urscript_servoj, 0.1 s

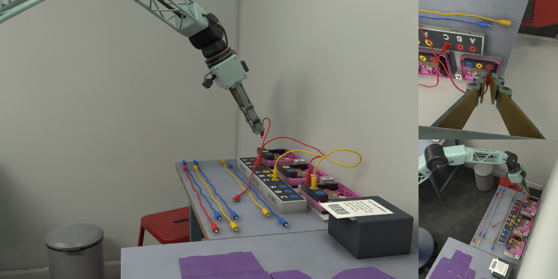R joints -41 58 57 -27 46 57, 962 671 126, 49 -1 -87, 1 100 -1, 10. Torso joints 36. Base. Camera 550 -660 385, 19 96 -21, 98 -19 0
servoj([-0.7218, 1.0071, 0.9880, -0.4761, 0.8097, 1.0027])
rq_move(240)
set_torso([0.036])
set_base([0.000, 0.000, 0.0000])

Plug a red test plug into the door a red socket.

servoj([-0.7211, 1.0112, 1.0042, -0.4893, 0.7834, 1.0129])
rq_move(255)
